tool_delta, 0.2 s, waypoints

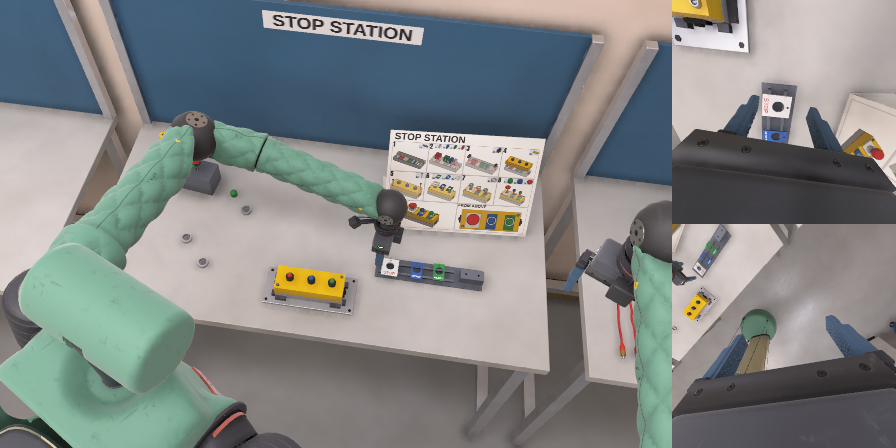R 442 878 424, 0 100 0, 80 0 -59, 110. L 151 1446 854, -1 100 0, 28 0 96, 67. Base. Camera 1525, 1 84 54, 100 -2 0

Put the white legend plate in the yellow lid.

R500499499500500500500 L471494537499499489500
